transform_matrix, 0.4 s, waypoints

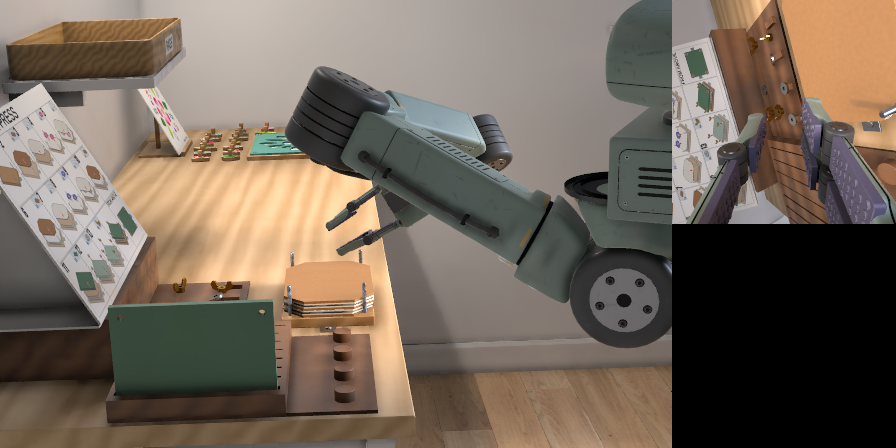R 702 -295 135, 82 11 -55, -56 0 -83, 28. Base. Camera -13 1129 587, 44 -86 -27, -89 -45 -3
matrix: 0.092 -0.558 0.824 0.702 -0.994 0.002 0.113 -0.295 -0.065 -0.830 -0.555 0.135; gripper: 0.028
base: 0.000 0.000 0.000

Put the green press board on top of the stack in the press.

matrix: -0.296 -0.731 0.615 0.709 -0.940 0.336 -0.053 -0.181 -0.168 -0.594 -0.787 0.167
